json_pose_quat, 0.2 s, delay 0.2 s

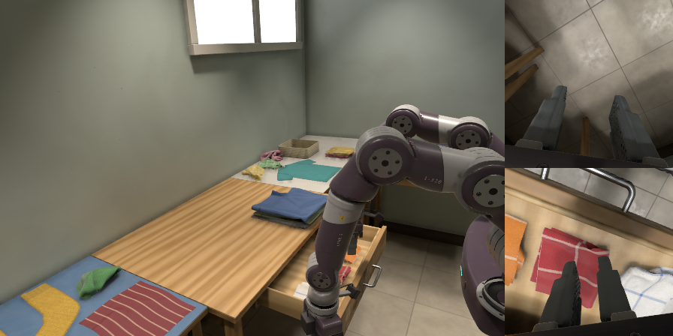R 480 -170 812, 2 0 -100, -53 85 -1, 21. L 398 296 827, 0 0 -100, -76 64 0, 46. Base. Camera 173 857 1485, 53 -78 -32, -84 -54 -7
{"right": {"position": [0.480, -0.170, 0.812], "rotation": [0.011, -0.276, 0.961, -0.003], "gripper": 0.021}, "left": {"position": [0.398, 0.296, 0.827], "rotation": [0.002, -0.421, 0.907, 0.000], "gripper": 0.046}, "base": [0.000, 0.000, 0.000]}

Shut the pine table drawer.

{"right": {"position": [0.438, -0.173, 0.811], "rotation": [0.069, -0.358, 0.931, -0.022], "gripper": 0.027}, "left": {"rotation": [0.002, -0.421, 0.907, -0.001]}}
